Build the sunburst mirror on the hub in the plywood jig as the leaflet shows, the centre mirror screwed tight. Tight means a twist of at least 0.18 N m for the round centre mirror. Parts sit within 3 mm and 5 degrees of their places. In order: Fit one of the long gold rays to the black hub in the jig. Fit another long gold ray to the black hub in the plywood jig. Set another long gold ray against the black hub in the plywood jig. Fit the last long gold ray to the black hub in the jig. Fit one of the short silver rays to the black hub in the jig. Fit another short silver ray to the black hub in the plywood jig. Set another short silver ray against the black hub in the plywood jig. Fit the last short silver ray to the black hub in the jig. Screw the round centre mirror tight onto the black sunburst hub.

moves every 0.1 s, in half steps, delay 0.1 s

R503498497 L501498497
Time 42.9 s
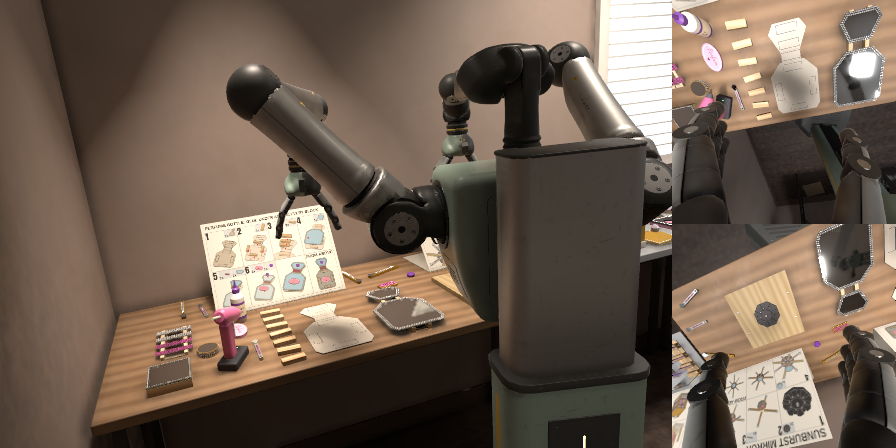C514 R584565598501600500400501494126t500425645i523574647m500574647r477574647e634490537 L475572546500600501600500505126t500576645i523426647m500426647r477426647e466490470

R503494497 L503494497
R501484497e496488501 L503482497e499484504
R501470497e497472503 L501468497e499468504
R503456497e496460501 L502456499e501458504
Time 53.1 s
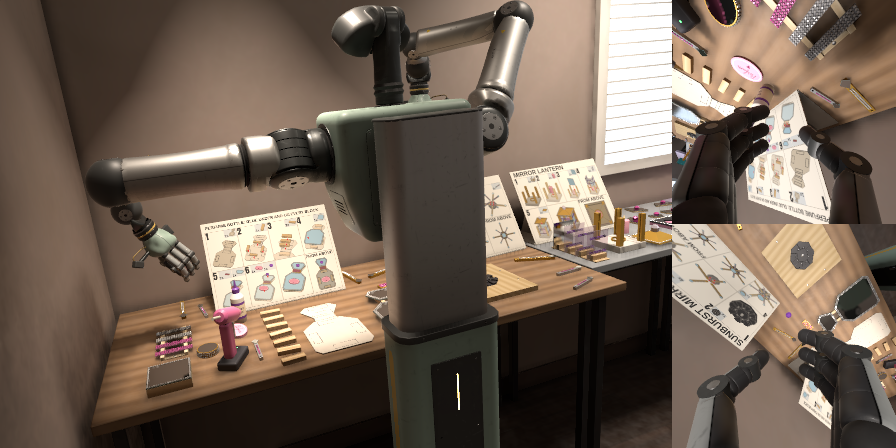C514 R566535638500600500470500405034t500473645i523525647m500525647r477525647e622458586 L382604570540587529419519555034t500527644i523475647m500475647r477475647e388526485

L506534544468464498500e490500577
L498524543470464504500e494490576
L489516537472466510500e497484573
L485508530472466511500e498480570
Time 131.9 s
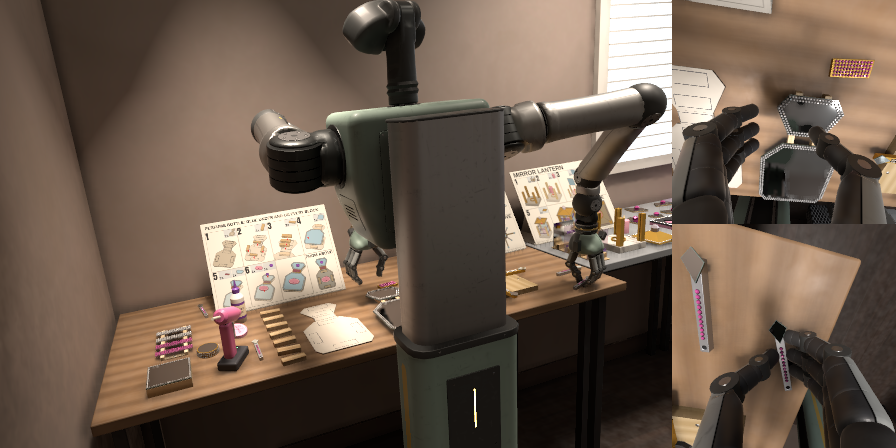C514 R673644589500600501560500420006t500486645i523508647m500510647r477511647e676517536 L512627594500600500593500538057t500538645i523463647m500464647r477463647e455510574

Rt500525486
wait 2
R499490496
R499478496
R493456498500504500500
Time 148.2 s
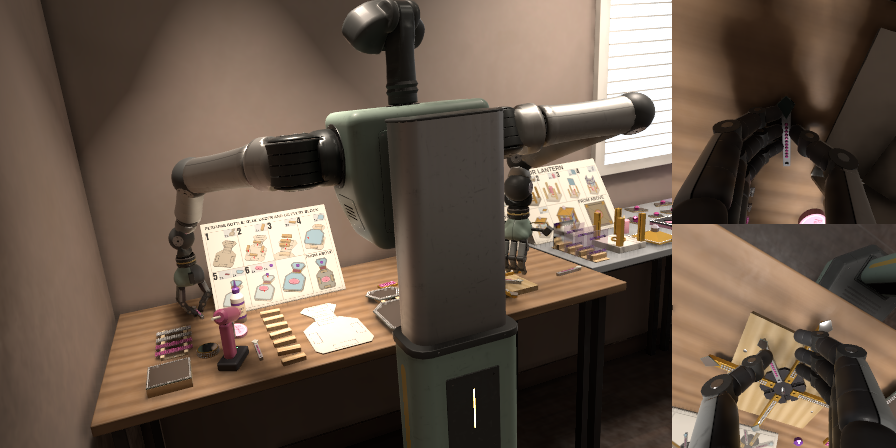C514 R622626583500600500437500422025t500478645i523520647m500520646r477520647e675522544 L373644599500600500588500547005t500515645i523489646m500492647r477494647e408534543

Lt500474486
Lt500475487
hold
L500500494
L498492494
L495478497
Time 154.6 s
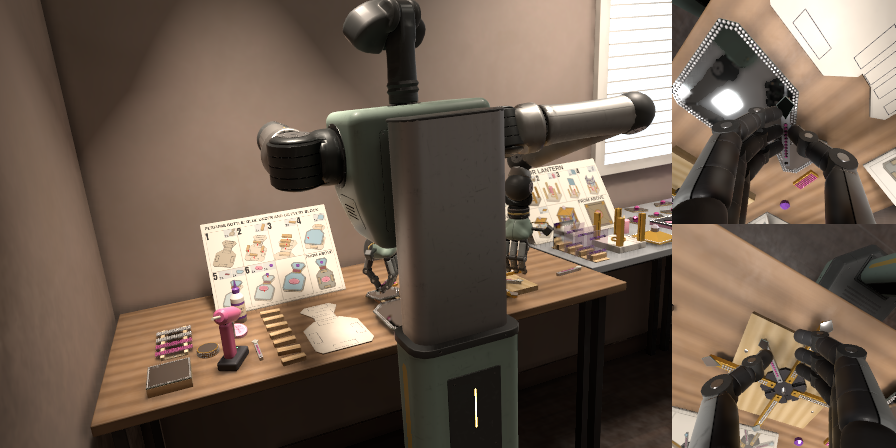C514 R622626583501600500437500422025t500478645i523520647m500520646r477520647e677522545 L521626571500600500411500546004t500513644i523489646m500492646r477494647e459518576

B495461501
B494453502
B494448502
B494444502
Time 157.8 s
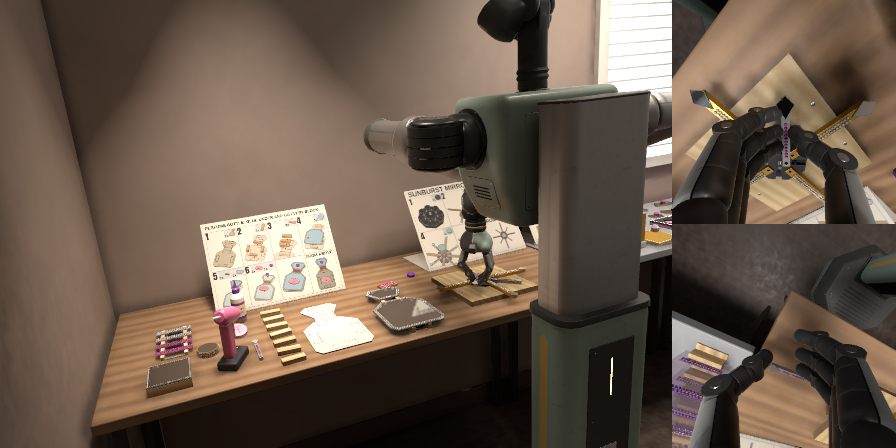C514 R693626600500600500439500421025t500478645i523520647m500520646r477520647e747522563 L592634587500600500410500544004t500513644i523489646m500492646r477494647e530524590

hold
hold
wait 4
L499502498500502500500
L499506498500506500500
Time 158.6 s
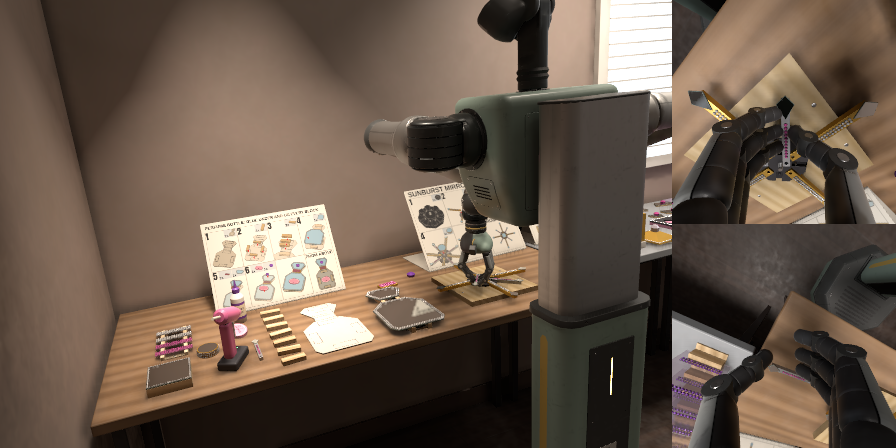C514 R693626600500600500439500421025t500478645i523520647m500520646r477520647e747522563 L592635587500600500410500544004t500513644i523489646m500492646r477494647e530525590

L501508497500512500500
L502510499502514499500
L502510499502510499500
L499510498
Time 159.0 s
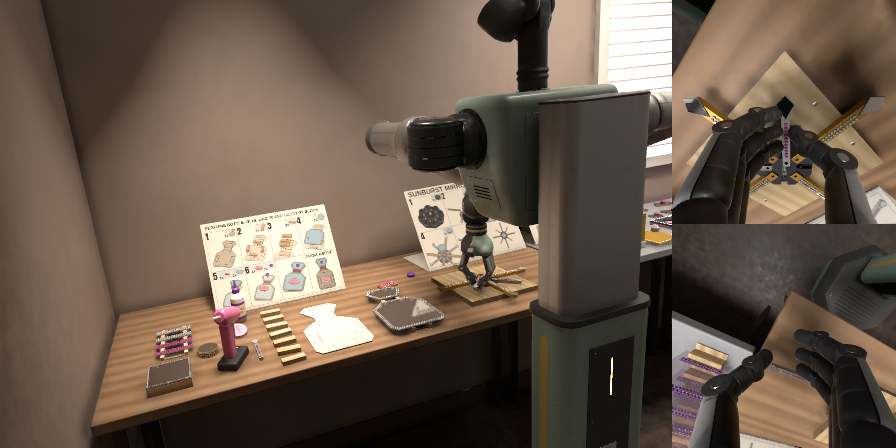C514 R693626600500600500439500421025t500478645i523520647m500520646r477520647e747522563 L593637587500600501414500551004t500513644i523489646m500492646r477494647e531526591

L499506498500502500500
hold
hold
hold
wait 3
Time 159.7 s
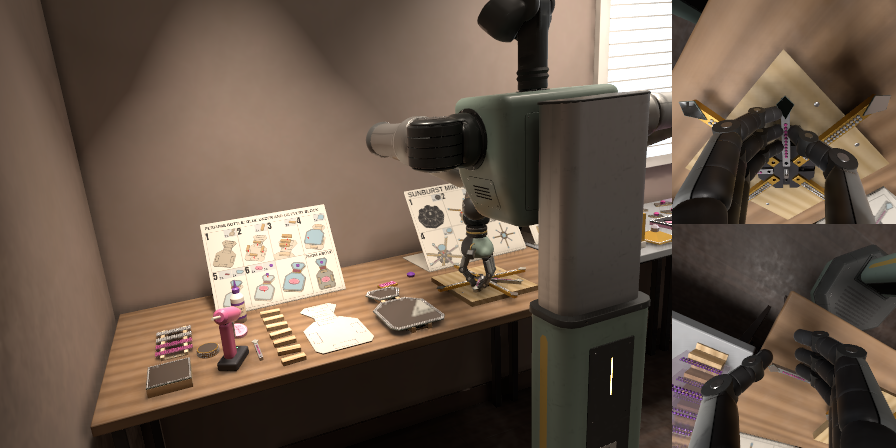C514 R693626600500600500439500421025t500478645i523520647m500520646r477520647e747522563 L593638587500600501415500552004t500513644i523489646m500492646r477494647e531527591

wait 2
L499500498
L499502498
L499506498501502497500
L499508498
L499508496
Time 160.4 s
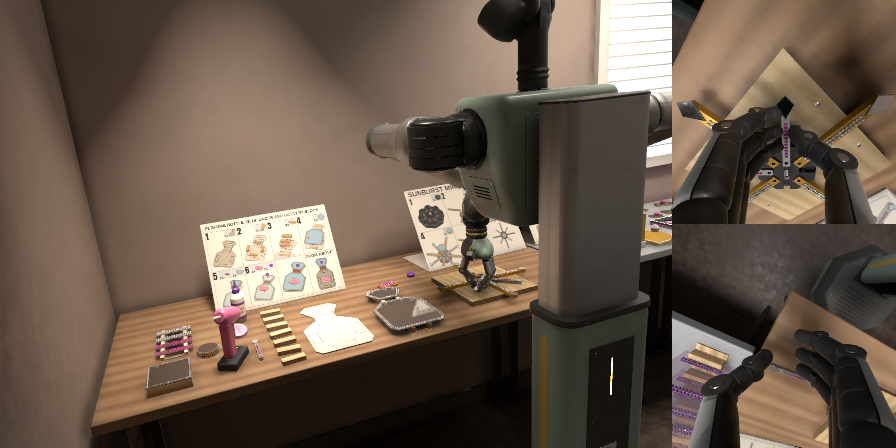C514 R693626600500600500439500421025t500478645i523520647m500520646r477520647e747522563 L593640587501600501415500553004t500513644i523489646m500492646r477494647e531527591

L499508498
hold
L499502498
hold
hold
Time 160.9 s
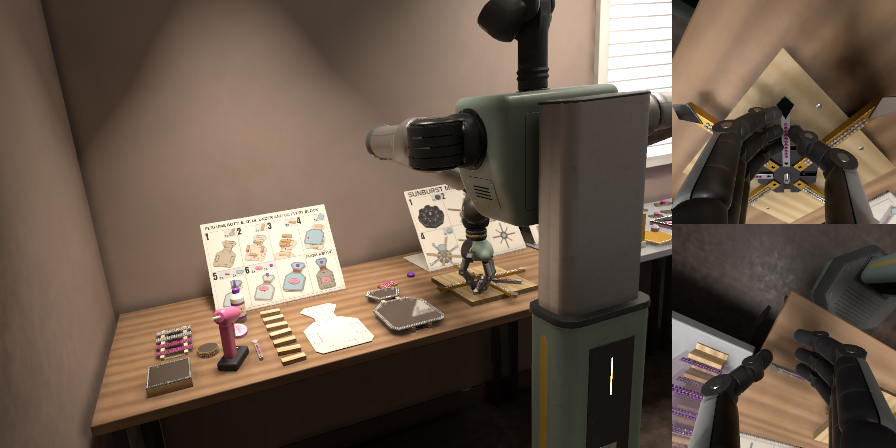C514 R693626600500600500439500421025t500478645i523520647m500520646r477520647e747522563 L593641587501600501415500553004t500513644i523489646m500492646r477494647e531528591

L499498498t500488495i500506498m500507497r500508496
L499496498t500501500i500501500m500501500r500501500
Li500499500m500499500r500499500
hold
Lt500500499i500499500m500499500r500499500
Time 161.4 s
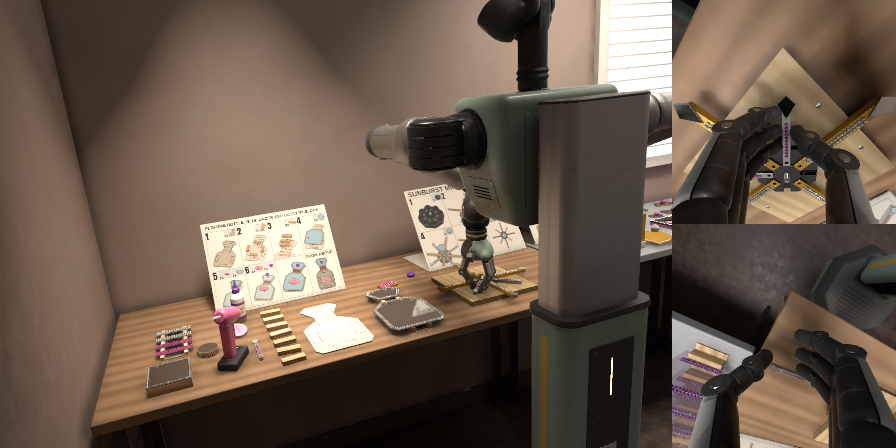C514 R693626600500600500439500421025t500478645i523520647m500520646r477520647e747522563 L593640587501600501415500553008t500516645i523488647m500490647r477493647e531528591

L499496498i500498500m500499500r500499500
Lt500504500i500495500m500495500r500495500
Lt500507500i500494500m500492500r500490499
Lt500506500
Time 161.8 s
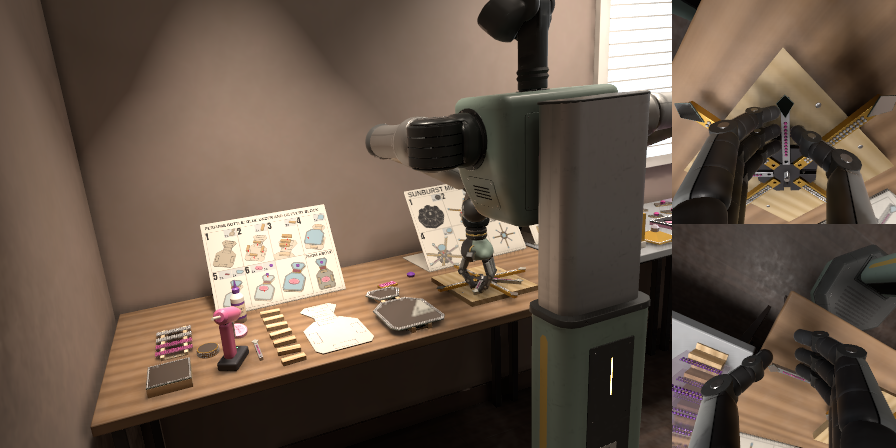C514 R693626600500600500439500421025t500478645i523520647m500520646r477520647e747522563 L593640587501600501415500553010t500517644i523486647m500489647r477491647e530528591

Lt500502500i500498500
R499498498500502500500 L499498496t500499500
R496498499500508500500 L497488497
R492500503500520500500 L494476496500498500500t500499500i500499500m500499500r500499500
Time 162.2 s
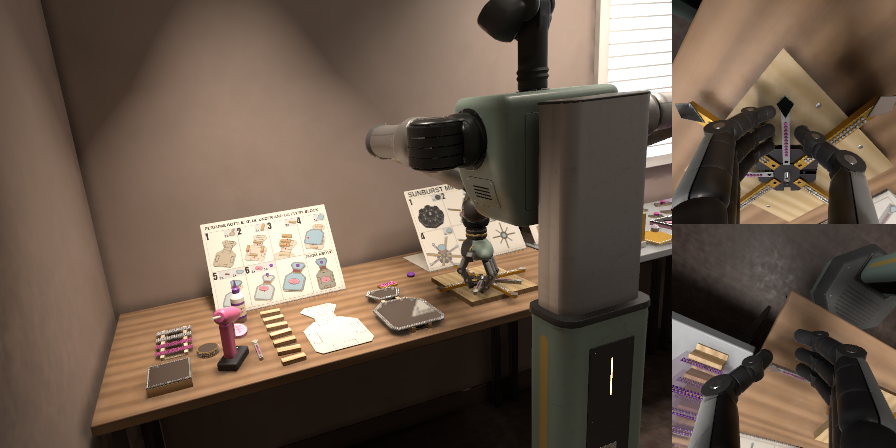C514 R693626600500600500437500422025t500478645i523520647m500520646r477520647e747522563 L593640587501600501415500553021t500521645i523482647m500482647r477482646e530528591

R485502507500538500500 L479462488500496500500e486468496
R481502513500556500500 L461454479501492502500
R476502517500570500500 L436466467500488500500
R474504517500580500500 L417484454500484500500
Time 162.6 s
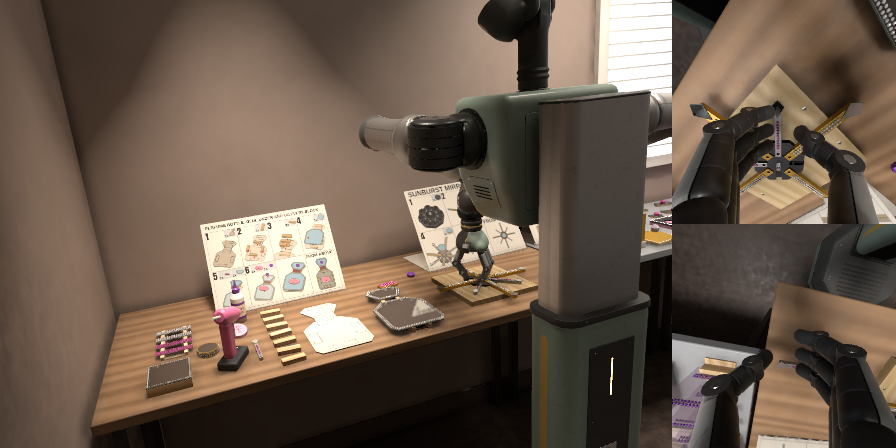C514 R690627603500600500415500447025t500478645i523520647m500520646r477520647e746523567 L587632584500600502413500549021t500520645i523481647m500481647r477481646e526522589

R472504518499582498500 L409496450500482500500
R472504518499584498500 L407498449500480500500e416494457
R473504520500584500500 L409498450500480500500e413494449
R475504519500584500500 L411498450498482501500e413496441
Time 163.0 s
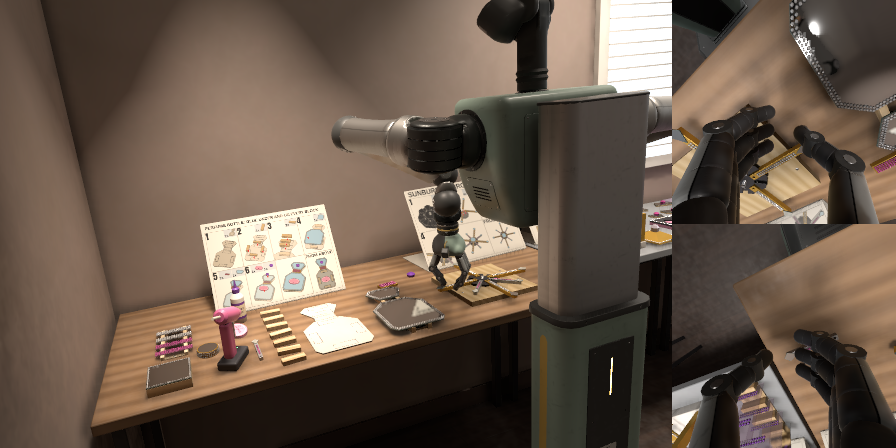C514 R684628607500600499400500498025t500478645i523520647m500520646r477520647e743527575 L570631575501600502408500539021t500520645i523481647m500481647r477481646e508520582

R475504519502584499500 L409498448498482501500e400510422
R472506518502582499500 L409500450500482500500e395524402
R472506518500580500500 L409500450500482500500e395536381
R476508517500578500500 L409500450500482500500
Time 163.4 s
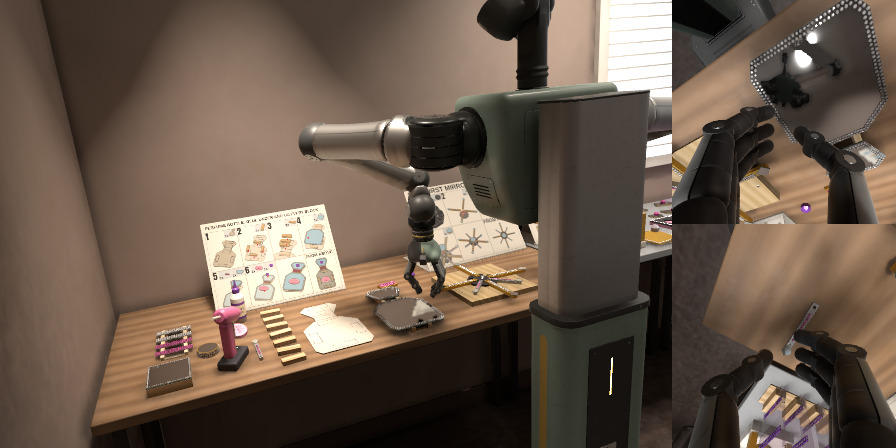C514 R678630612500600500422500562025t500478645i523520647m500520646r477520647e740528583 L548631563501600501403500524021t500520645i523481647m500481647r477481646e486522565

R480508515500566500500 L409498450500482500500e416518351
R485510511500552500500 L409498450501482502500e429516340
R489510506500534500500 L409500450501480502500
R494510502502520499500 L410500452500480500500
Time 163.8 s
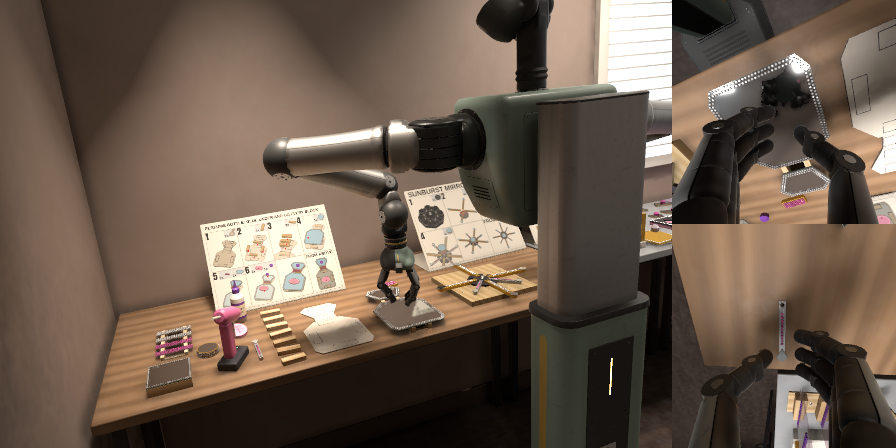C514 R674632615500600499454501589025t500478645i523520647m500520646r477520647e737531589 L531631554500600501401500512021t500520645i523481647m500481647r477481646e467527532

R498508501 L410502452500482500500e489510329
L408500453500482500500
L408500451501482502500
R501498497 L408498453501480502500
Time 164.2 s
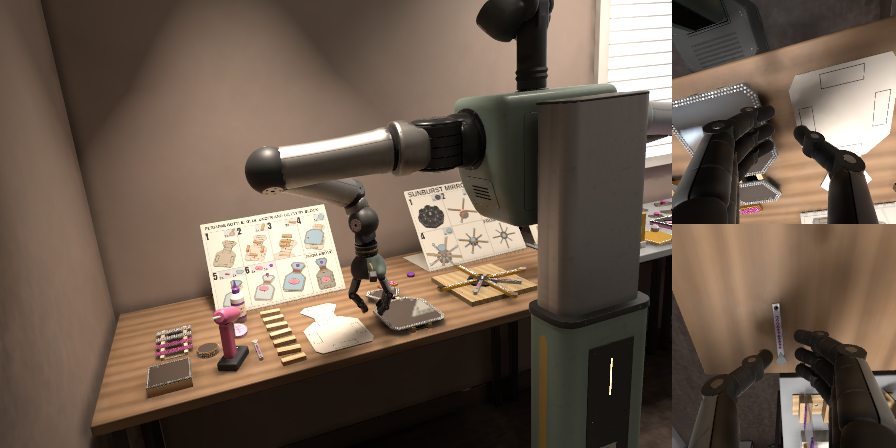C514 R673634615500600500462500592025t500478645i523520647m500520646r477520647e736532590 L510631543501600501400501498021t500520645i523481647m500481647r477481646e464528495

L410500452500480500500
L408500453500482500500e542508399
L408500453499482503500e538508418
L410500452499482503500e535506435
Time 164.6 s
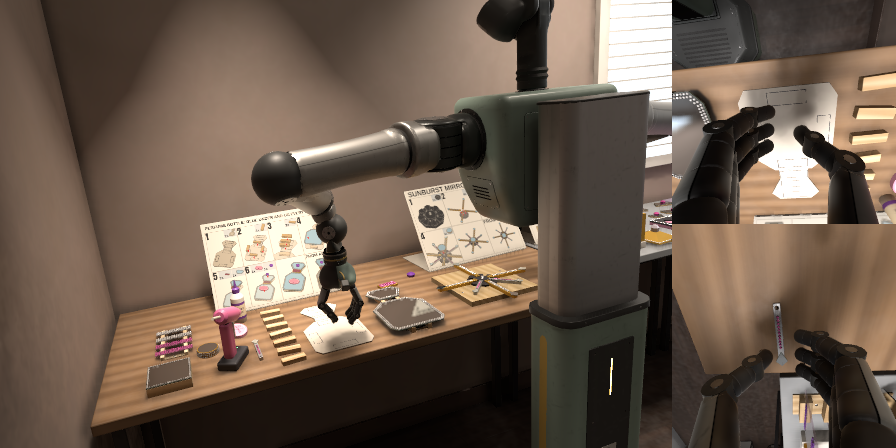C514 R674634615500600500462500592025t500478645i523520647m500520646r477520647e736532590 L488631532501600501402501482021t500520645i523481647m500481647r477481646e472529468

L410500452500482500500
L410500452500482500500e523488463
L409500450498480501500
L408498453499480503500
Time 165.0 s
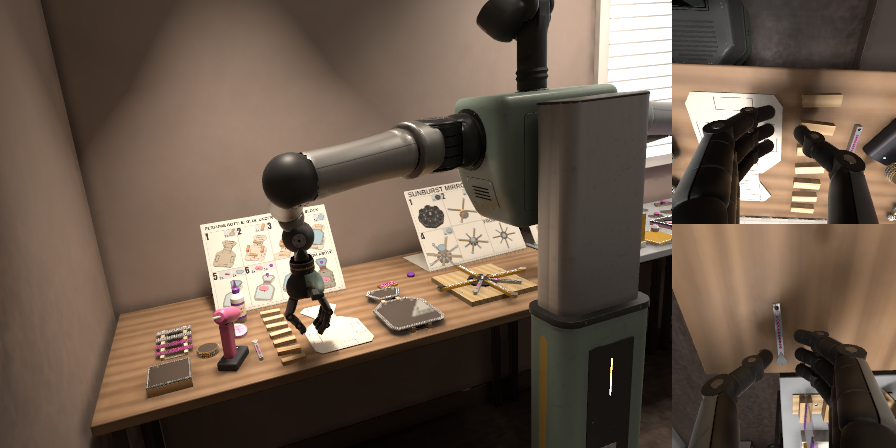C514 R674634615500600500462500592025t500478645i523520647m500520646r477520647e736532590 L468631521501600501405501469021t500520645i523481647m500481647r477481646e479529456

L411498456501482502500
L420500457500484500500
L432502462500486500500e500502500
L446504472501490502500e497506503
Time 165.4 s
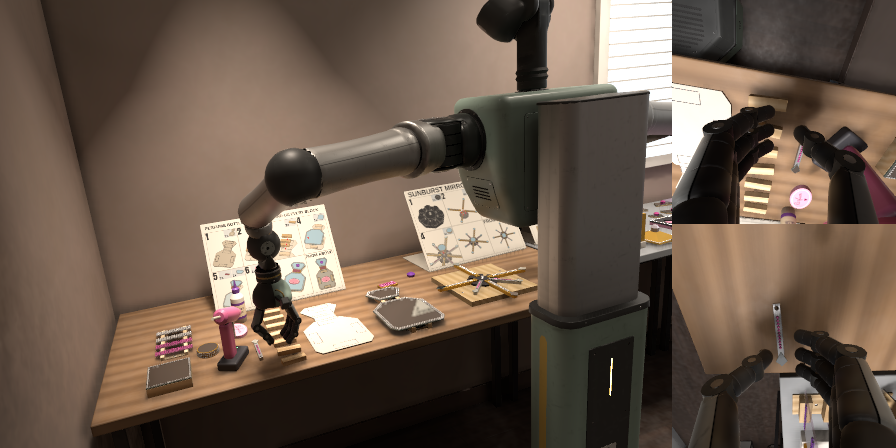C514 R673634615500600500462500592025t500478645i523520647m500520646r477520647e736532590 L452631512501600501409501458021t500520645i523481647m500481647r477481646e481527453

L466508482501494502500
L486510490499496503500
L497506497
hold
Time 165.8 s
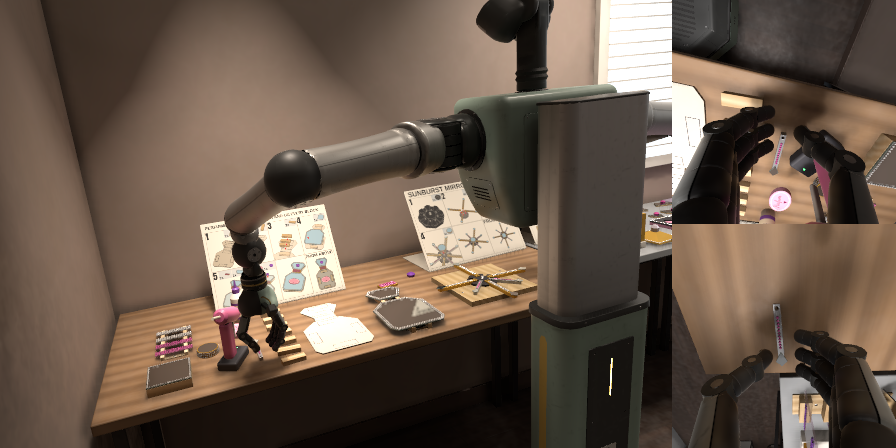C514 R673634615500600500462500592025t500478645i523520647m500520646r477520647e736533590 L443633508500600500412500453021t500520645i523481647m500481647r477481646e480527454

L502498499500500500500
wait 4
R502500499
L504498501
R502500499
hold
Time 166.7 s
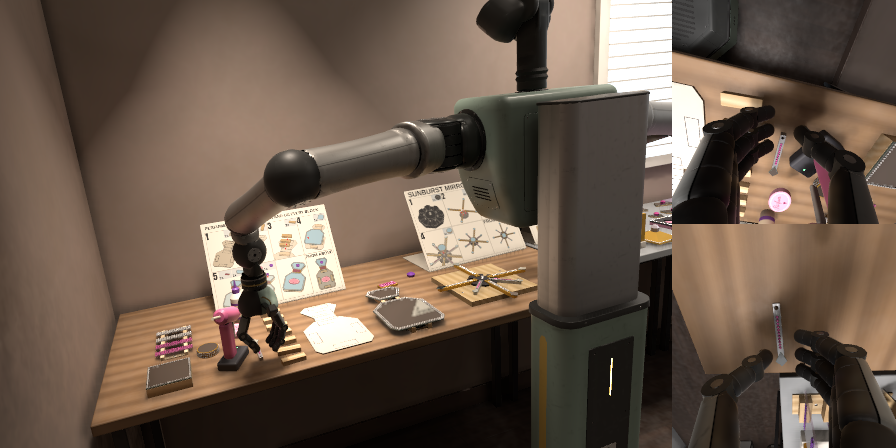C514 R674634615500600500462500592025t500478645i523520647m500520646r477520647e736533590 L443633508500600500412500453021t500520645i523481647m500481647r477481646e480527454

hold
L499506503
L497512509501498502500
R502500499 L493518517499496503500
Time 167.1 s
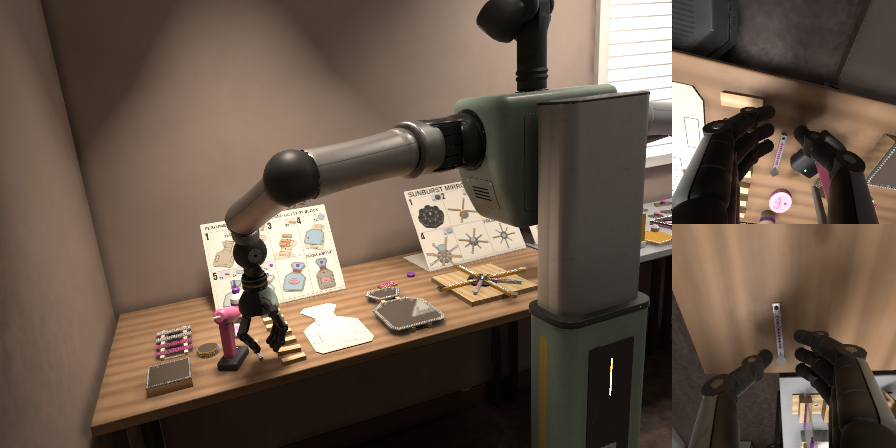C514 R674634615500600500462500592025t500478645i523520647m500520646r477520647e736533590 L443634509500600500412500453021t500520645i523481647m500481647r477481646e480527455

L492522520499494503500
L491524522499494503500
L492522520499494503500
L494516515499496503500
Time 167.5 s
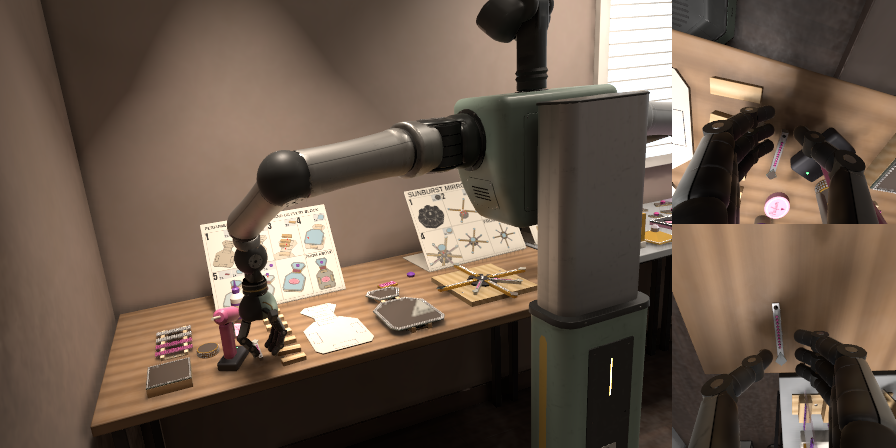C514 R674634616500600500462500592025t500478645i523520647m500520646r477520647e736533590 L441639514498600499414498449021t500520645i523481647m500481647r477481646e476528460

L497510509
L499504504
hold
hold
